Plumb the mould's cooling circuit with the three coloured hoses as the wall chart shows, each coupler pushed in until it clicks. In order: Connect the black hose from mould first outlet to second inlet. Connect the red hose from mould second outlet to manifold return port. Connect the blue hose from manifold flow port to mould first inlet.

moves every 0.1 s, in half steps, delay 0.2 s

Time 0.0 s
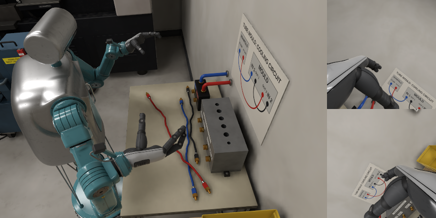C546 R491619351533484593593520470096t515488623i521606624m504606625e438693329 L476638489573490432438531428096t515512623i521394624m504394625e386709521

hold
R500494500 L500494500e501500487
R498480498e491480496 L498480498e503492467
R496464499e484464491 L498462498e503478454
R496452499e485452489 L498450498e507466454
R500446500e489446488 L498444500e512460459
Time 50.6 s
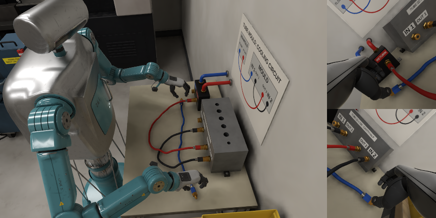C546 R516716351516599502595484525035t515522624i521572625m504572626e424675308 L512716480516599501401516495034t515478624i521428625m504428626e418694505

R501528504495500515500 L501530496501496516500
R500530502497500507500 L502530498501498506500
R498528500 L500526500
R500522500 L500522500500500500500
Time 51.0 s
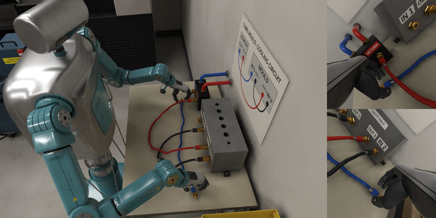C546 R516722352499600497597502526035t515522624i521572625m504572626e430676311 L512722479498600503401498489034t515478624i521428625m504428626e424694502

R500514500 L500514500
hold
Lm501500500
hold
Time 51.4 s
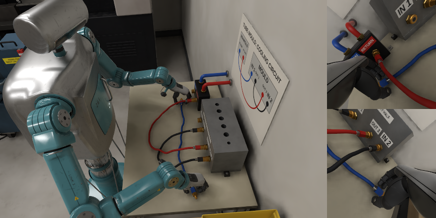C546 R516726352498600496596503526034t515522624i521571625m504572626e430677312 L512726479497600503401498489034t515478624i521429625m504429625e423694501

Rt500502501i500498501m500497500 Lt500498500i500501501m500503500
Rt500504501i500496501m500495500 Lt500496500i500503501m500505500
Rt500505500i500495500m500494500 Lt500496500i500504500m500505500
Rt500506500i500493500m500494500 Lt500496500i500506500m500505500
Rt500505500i500492500m500494500 Lt500496500i500506500m500505500
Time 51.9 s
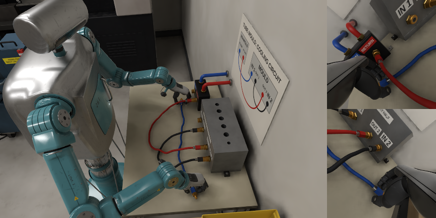C546 R516726352499600497596502526029t516525625i521569626m504568626e430677312 L512726479498600503401498488029t515475624i521430626m504432625e423694501

Rt500505500i500493500m500494500 Li500505500m500505500
Rt499505500i500492499m500494500 Lt500496501i500506500m500506500
Rt499500499i500491499m500499499 Lt500501500i500507499m500500499
Rt500506498i499494498m501497498 Li500507500
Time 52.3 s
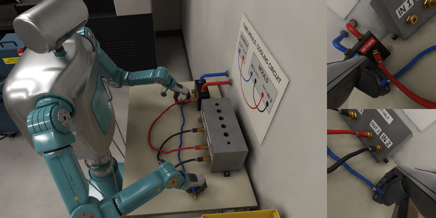C546 R516726352499600497596502526017t516530625i521562626m504561626e430677312 L512726479498600503401498489020t515472625i521436626m504438626e423694501

Rt501517494i499490496m501495497 Li500506499m500499499
Rt503527491i499486494m500492497 Lt500493499i500502499m500502500
Rt503528490i499484494m500492497 Lt502483496i500507497m500505499
Lt503474492i500513495m500508497
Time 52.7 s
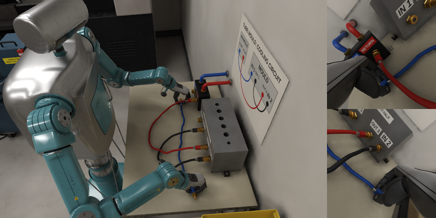C546 R516726352498600497596502526014t515530624i521559625m504560625e430677313 L512726479498600503401498489019t515473624i521441625m504437625e423694501

Ri499484494m501492497 L498504500t503473490i499516493m500509496
Li499517493m500510496
hold
Lm501508497
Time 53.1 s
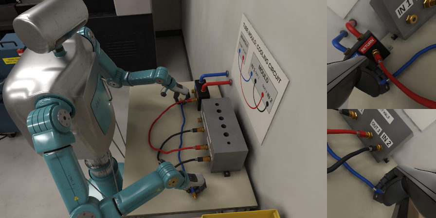C546 R516726352498600496596503526012t515531624i522558625m505559625e430677312 L512726479498600503401498489013t515468624i521442625m504440624e423694501

hold
hold
R484502503500498500500 L484500501500504500500
R465498507502494498500 L466498505500508498500
R439494511503490495500 L440492508499512494500
